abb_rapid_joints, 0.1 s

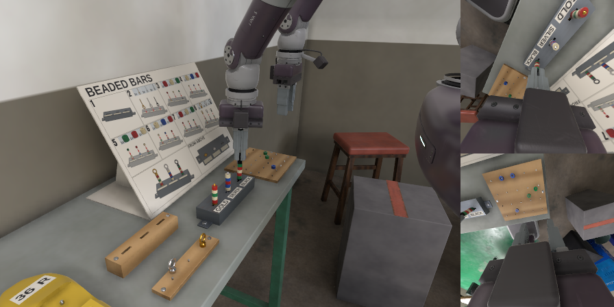R joints 12 24 33 88 0 35 -12, 453 -276 161, 0 0 -100, -1 -100 0, 40. L joints -30 50 22 65 0 42 145, 489 -63 98, 1 0 -100, 91 42 1, 3. Torso joints 759. Base. Camera 206 540 389, 42 -82 -40, -89 -46 1
T_ROB_R: MoveAbsJ [12.4,23.8,32.7,88.4,0.0,34.9,-12.0], vmax, fine, tool0;
T_ROB_R: g_MoveTo 40.0;
T_ROB_L: MoveAbsJ [-30.5,50.4,22.2,64.7,-0.1,42.0,145.2], vmax, fine, tool0;
T_ROB_L: g_MoveTo 3.3;
Set_torso [759.1];
Set_base [0.0,0.0,0.0];

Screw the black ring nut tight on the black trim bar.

T_ROB_R: MoveAbsJ [12.4,23.8,32.6,88.4,0.0,34.9,-12.0], vmax, fine, tool0;
T_ROB_L: MoveAbsJ [-30.5,50.2,22.6,65.0,-0.1,41.2,119.3], vmax, fine, tool0;
T_ROB_L: g_MoveTo 0.3;
